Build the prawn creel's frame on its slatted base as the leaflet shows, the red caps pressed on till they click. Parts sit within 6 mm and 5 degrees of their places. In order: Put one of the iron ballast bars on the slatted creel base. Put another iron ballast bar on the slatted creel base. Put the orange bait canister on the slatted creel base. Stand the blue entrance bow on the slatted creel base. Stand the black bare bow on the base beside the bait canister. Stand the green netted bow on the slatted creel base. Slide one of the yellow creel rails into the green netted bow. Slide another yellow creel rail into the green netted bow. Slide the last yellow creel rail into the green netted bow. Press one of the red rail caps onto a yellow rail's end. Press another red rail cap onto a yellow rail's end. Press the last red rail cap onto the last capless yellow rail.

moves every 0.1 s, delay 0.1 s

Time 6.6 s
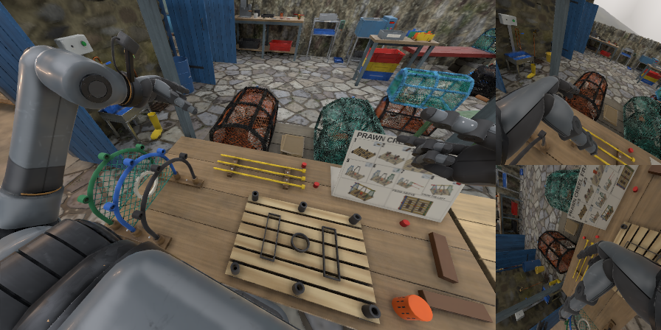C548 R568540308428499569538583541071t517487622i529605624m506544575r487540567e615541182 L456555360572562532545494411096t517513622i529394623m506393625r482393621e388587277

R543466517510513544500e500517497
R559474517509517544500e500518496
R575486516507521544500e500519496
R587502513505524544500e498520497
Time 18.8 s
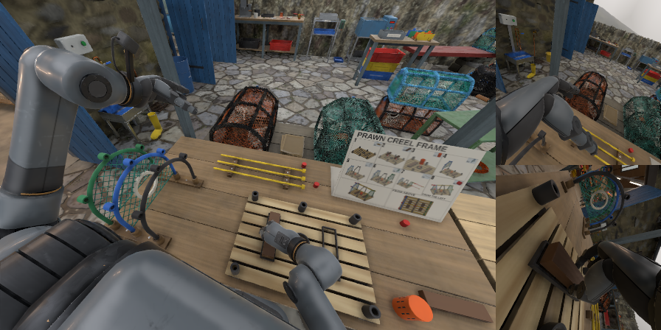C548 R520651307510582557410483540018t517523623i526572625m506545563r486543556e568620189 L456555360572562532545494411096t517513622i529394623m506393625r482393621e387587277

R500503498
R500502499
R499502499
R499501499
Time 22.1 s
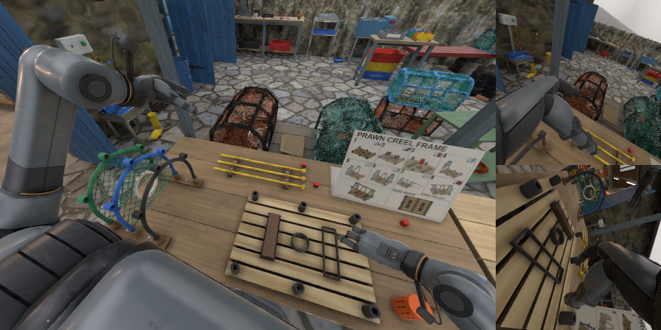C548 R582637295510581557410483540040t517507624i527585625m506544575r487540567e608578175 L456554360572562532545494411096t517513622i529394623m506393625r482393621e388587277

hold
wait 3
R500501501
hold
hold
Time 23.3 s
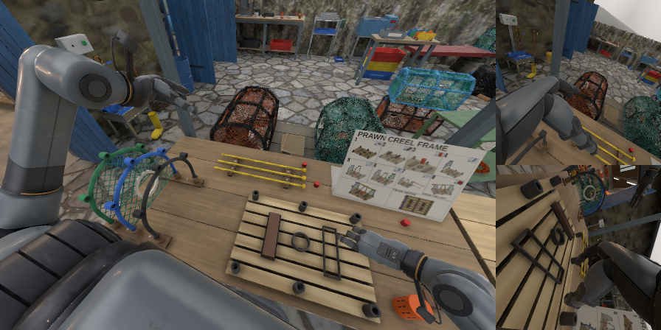C548 R582638295510582557410483540040t517507624i527585625m506544575r487540567e607578174 L456555360572562532545494411096t517513622i529394623m506393625r482393621e387587276

R498497495 B451499514
B444499516
B439499516
B438499516
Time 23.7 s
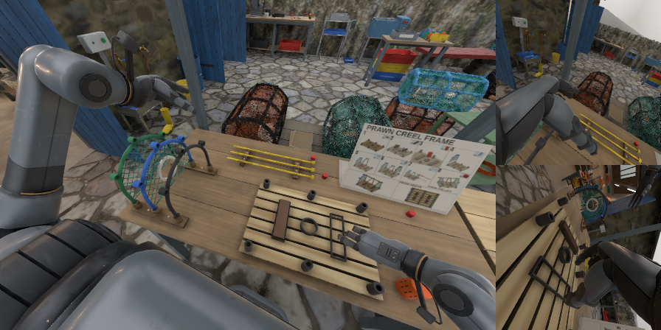C548 R583637295510582557410483540040t517507624i527585625m506544575r487540567e607578172 L456554360572562532545494411096t517513622i529394623m506393625r482393621e386587273

B440499517
B445499516
B452500513
B462500511
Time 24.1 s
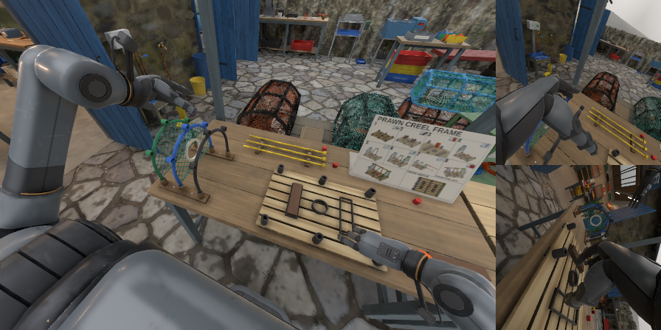C548 R583637296510582557410483540040t517507624i527585625m506544575r487540567e608578175 L456554360572562532545494411096t517513622i529394623m506393625r482393621e388587278

B475500508
B488500505
hold
hold
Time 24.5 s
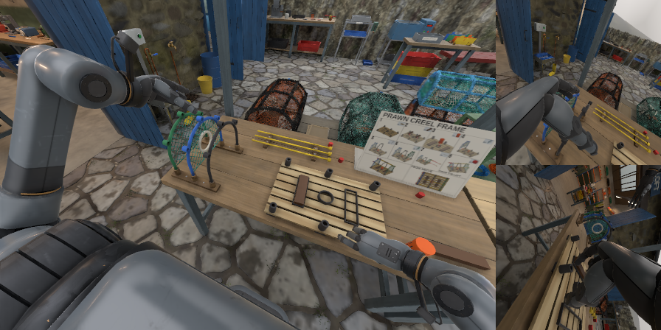C548 R583637296510581557410483540040t517507624i527585625m506544575r487540567e608578176 L456554360572562532545494411096t517513622i529394623m506393625r482393621e388587278

hold
hold
hold
hold
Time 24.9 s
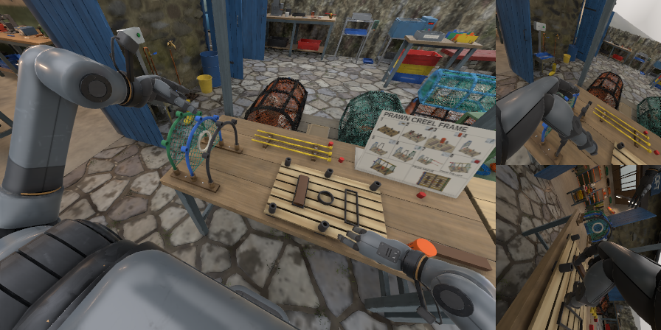C548 R583637295510582557410483540040t517507624i527585625m506544575r487540567e608578175 L456555360572562532545494411096t517513622i529394623m506393625r482393621e387587277

hold
R507500501500502501500t500498500i500502500
R516499501499506501500
R530497502499510502500
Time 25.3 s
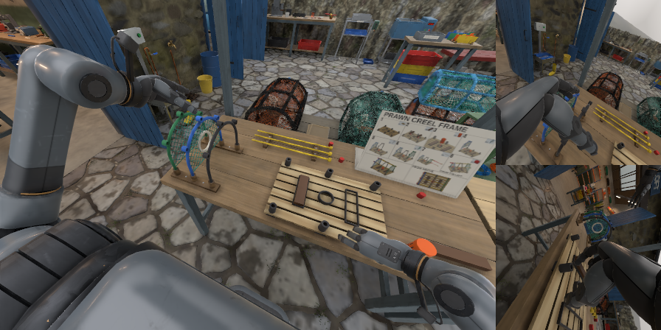C548 R584637295510582557411482541041t517507624i527585625m506544575r487540567e608578174 L456554360572562532545494411096t517513622i529394623m506393625r482393621e388587277

R542495503498514503500
R549494503498517504500
R551493503498518504500
R550492502498519503500
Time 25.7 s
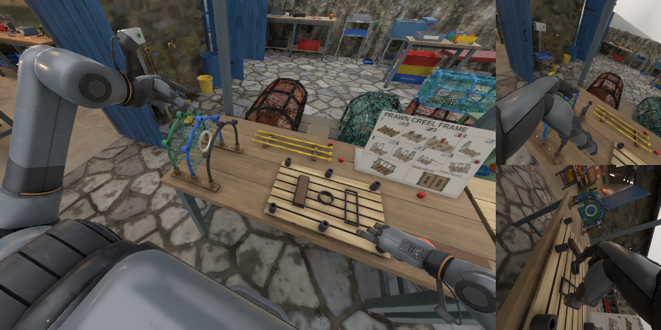C548 R601635296517584552422480559043t517506624i527587625m506544575r487540567e608576173 L456554360572562532545494411096t517513622i529394623m506393625r482393621e388587277

R547492501498519503500
R545493500498519504500
R543494499498519504500
R540497499498518503500
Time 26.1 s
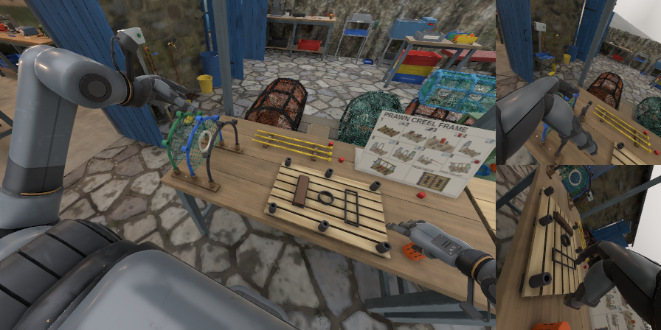C548 R622632297525587543443478579043t517506624i527587625m506544575r487540567e608575173 L456554360572562532545494411096t517513622i529394623m506393625r482393621e388587277

R538498498498518503500
R536500498498519504500
R535501498498519504500
R534502498498519503500
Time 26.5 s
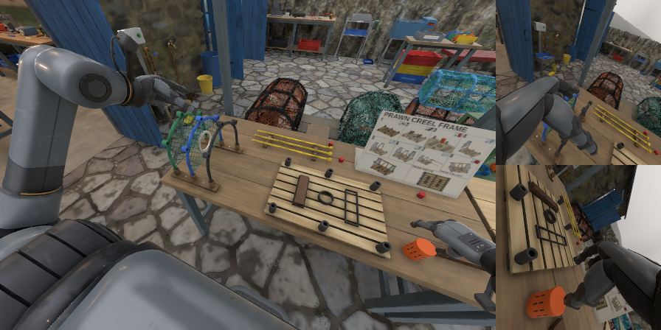C548 R639631296530590532468478592043t517506624i527587625m506544575r487540567e607580175 L456554360572562532545494411096t517513622i529394623m506393625r482393621e388587277

R533504498498519503500
R531506498498519504500
R531506498498518504500
R530507497498518503500
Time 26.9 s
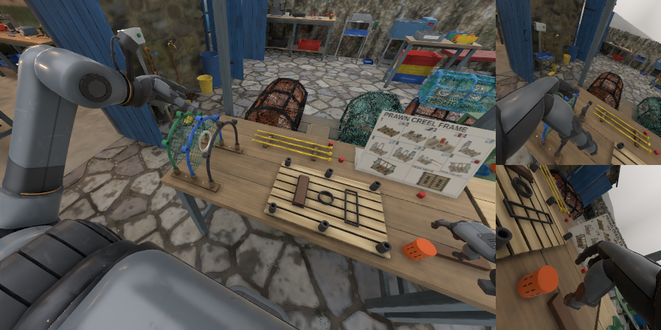C548 R654633294532593520497480598043t517506624i527587625m506544575r487540567e605588179 L456554360572562532545494411096t517513622i529394623m506393625r482393621e388587277

R530509497498519503500
R529511497498519503500
R529512498498518503500
R529513498498518504500
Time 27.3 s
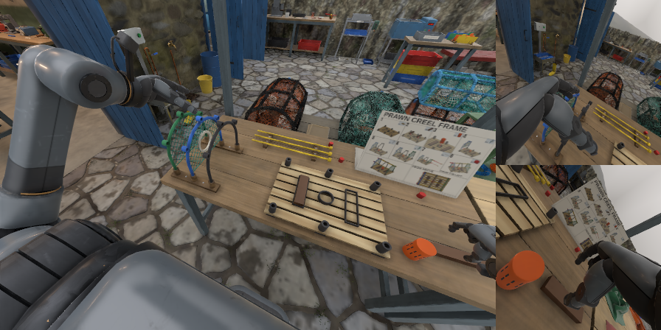C548 R668637293530595508526483595043t517506624i527587625m506544575r487540567e604595187 L456554360572562532545494411096t517513622i529394623m506393625r482393621e388587277

R528516498498518504500
R522523498498513502500
R516528498498507501500
R510525498499503500500
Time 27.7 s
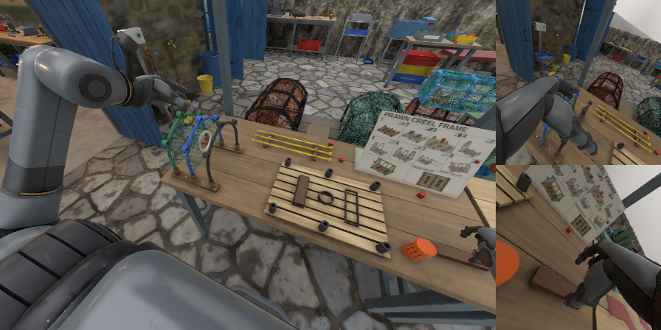C548 R679645291526597498550488586043t517506624i527587625m506544575r487540567e604600197 L456554360572562532545494411096t517513622i529394623m506393625r482393621e387587277

R506518499
R502509499
R500502500
hold
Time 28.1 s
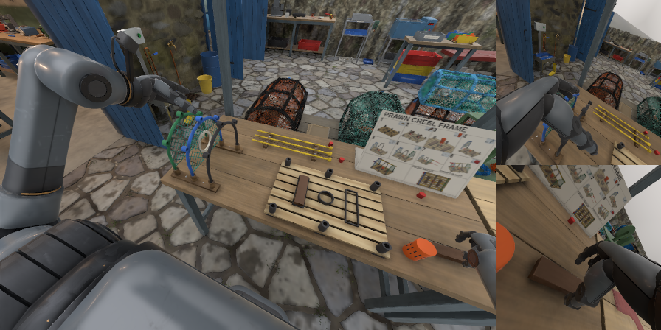C548 R682653291525597497552489585043t517506624i527587625m506544575r487540567e603602201 L456554360572562532545494411096t517513622i529394623m506393625r482393621e387587277

R500500500
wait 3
R502506499t500504500i499494500
R504512498500501500500
R505514498i499495500
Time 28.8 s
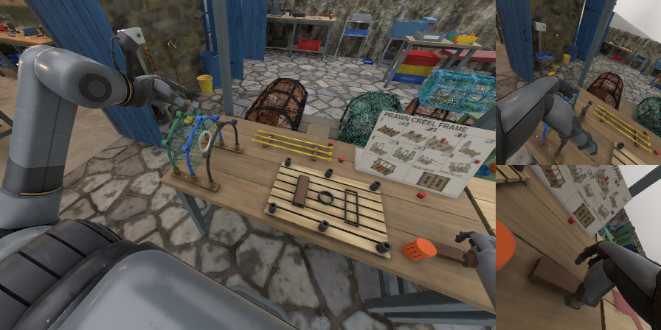C548 R683654291526597497552489585042t517506624i527586625m506544575r487540567e603602201 L456554360572562532545494411096t517513622i529394623m506393625r482393621e388587277

R505513498t500503500i499495500
R503508499i500495500
Rt500503500i500495500
Rt500503500i500495500
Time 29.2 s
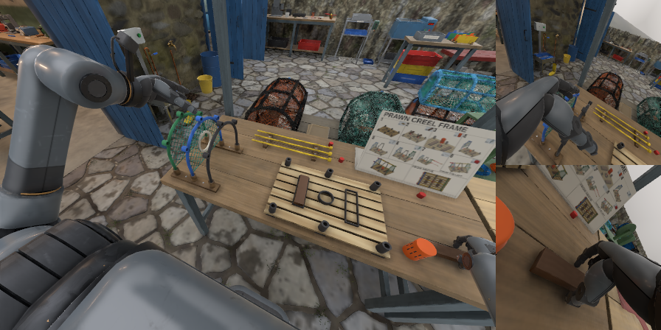C548 R684659290525597497553489584034t517510624i526578625m506544575r487540567e603603203 L456554360572562532545494411096t517513622i529394623m506393625r482393621e387587277

Rt500503500i500495500
Rt500504500i500495500
Rt500504500i500495500
Rt500505500i500495500
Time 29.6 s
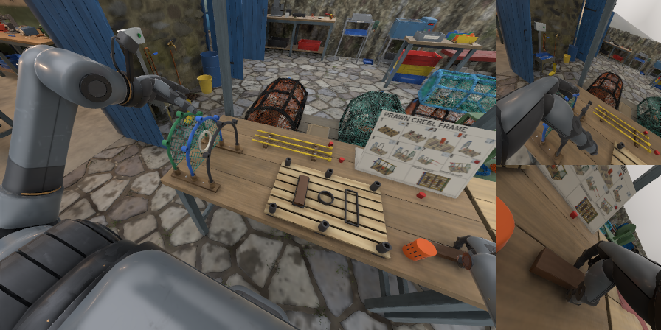C548 R684659290526597497553489584026t517515624i526571625m506544575r487540567e603603203 L456554360572562532545494411096t517513622i529394623m506393625r482393621e388587277

Rt500505500i500501500
Rt500501500i500499500
Rt501519496i498480494m500500498r500500499
R500500500t503536489i497464484m500500497r500500497
Rt504536489i497465484m500500497
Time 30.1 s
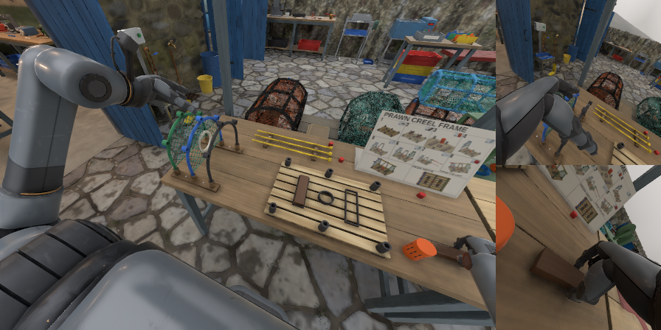C548 R684659290526597497553489584021t516519623i525569625m506544574r487540566e603603203 L456554360572562532545494411096t517513622i529394623m506393625r482393621e388587277

Rt505537487i497464482m500500497r500500497
Rt506542484i497460479m500500497r500500497
Rt507546480i497457475m500500497r500500497
Rt507547479i496455473m500500497r500500497
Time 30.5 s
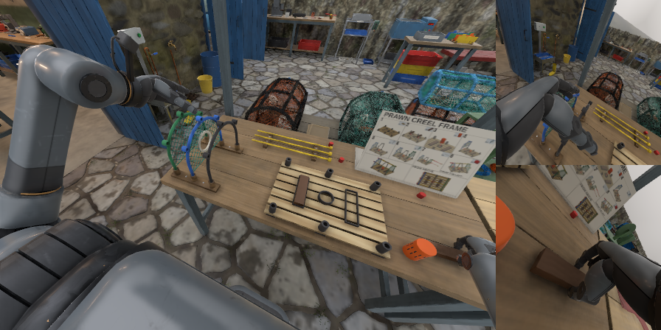C548 R684659290525597497553489584019t516520623i525568625m506544570r487540562e603603203 L456554360572562532545494411096t517513622i529394623m506393625r482393621e388587277

R500496500m500500497r500500497
R500490500m500500497
R501478501i496454472m500500497r500501498
R500464502500499500500
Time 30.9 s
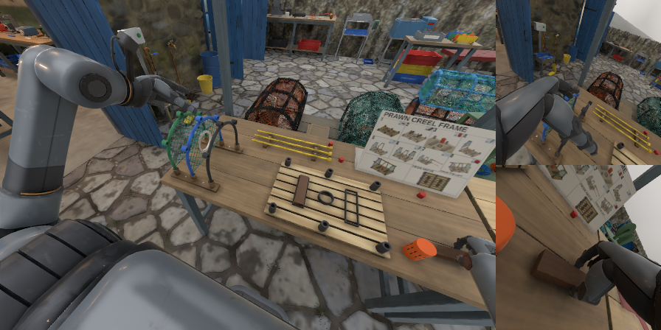C548 R684659289525597496553490584018t513522623i526569625m506544567r487540559e602603202 L456554360572562532545494411096t517513622i529394623m506393625r482393621e387587277

R496454507500495500500t513545480m500501498r500501499
R492454516500488500500
R489460522500484500500r500501499
R485468523500482501500
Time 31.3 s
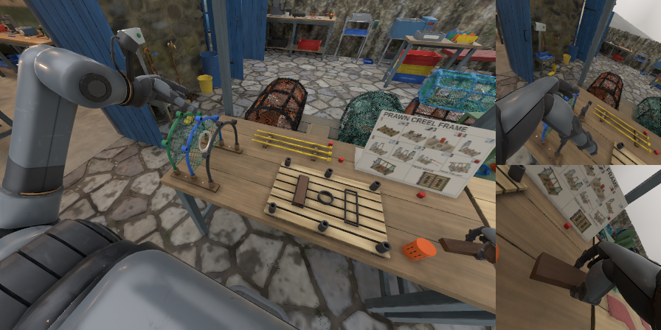C548 R683643293525597498545490589019t512522623i526569624m506545564r487541558e607597200 L456554360572562532545494411096t517513622i529394623m506393625r482393621e387587277

R482474522500482501500
R479478521501482501500
R476481521501482501500
R473483520500482500500t513546479r500501500
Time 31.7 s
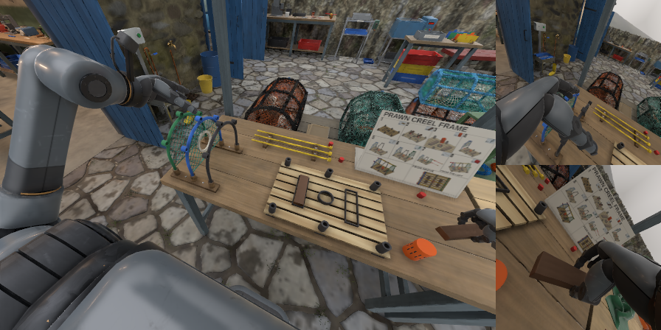C548 R676633303524597505520490597019t513521623i526569624m506545564r487542557e611591202 L456554360572562532545494411096t517513622i529394623m506393625r482393621e387587277

R472486519500482500500
R471489519500482501500
R469491518500483501500
R467492518501483501500
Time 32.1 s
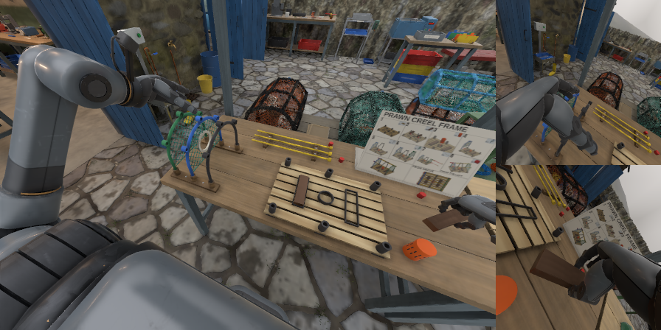C548 R662629313521597512489490599019t516521623i526569624m506545564r486543557e614588206 L456554360572562532545494411096t517513622i529394623m506393625r482393621e387587277

R466495517500482501500
R465497517500482500500
R464498517500482500500
R462500516500482501500
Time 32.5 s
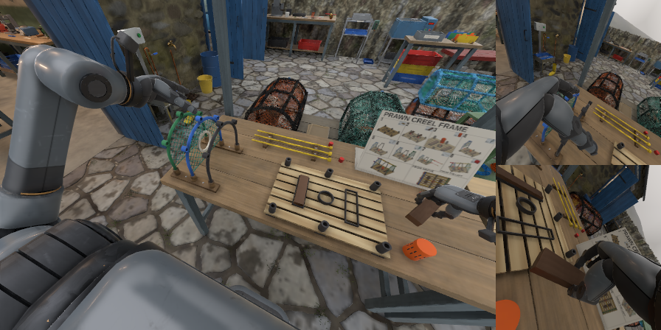C548 R648628321517597517463490592019t517521623i526569624m506545564r486543557e614589212 L456554360572562532545494411096t517513622i529394623m506393625r482393621e387587277

R461501516501482501500
R459504515500482501500
R458505515500482500500
R457507515500483500500
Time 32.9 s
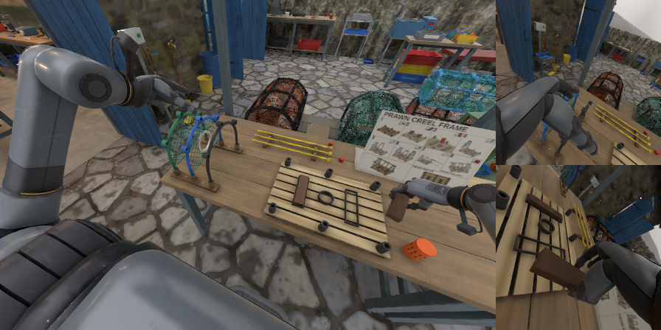C548 R630631329511597521439490579020t517521623i526569624m506545564r486543557e612591219 L456554360572562532545494411096t517513622i529394623m506393625r482393621e387587277

R456510515500483501500
R456513514500482501500
R464518510500486500500
R478523505500492500500
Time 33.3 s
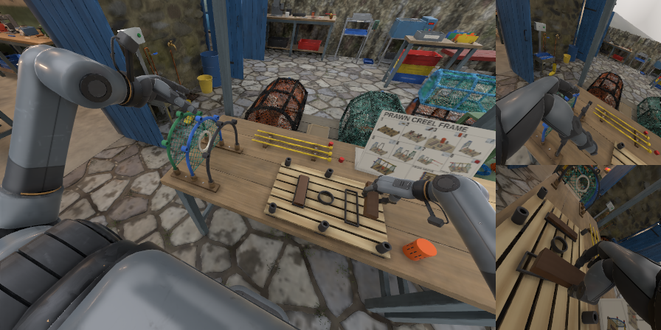C548 R614637335506597523422490562020t517521623i526569624m506545564r486543557e610594225 L456554360572562532545494411096t517513622i529394623m506393625r482393621e387587277

R491523501
R498518499
R500509499
hold
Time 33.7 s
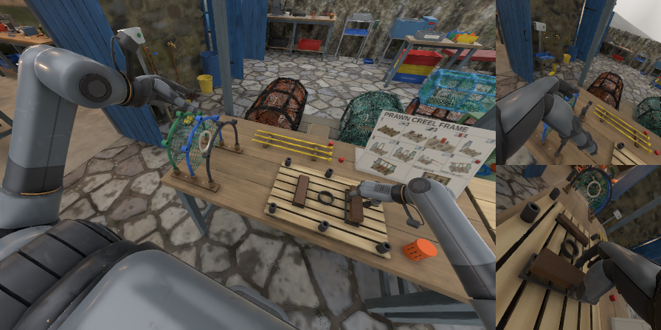C548 R608648337504597523418490556019t517521623i526569624m506545564r486543557e606598228 L456554360572562532545494411096t517513622i529394623m506393625r482393621e387587277

hold
hold
R499496498
hold
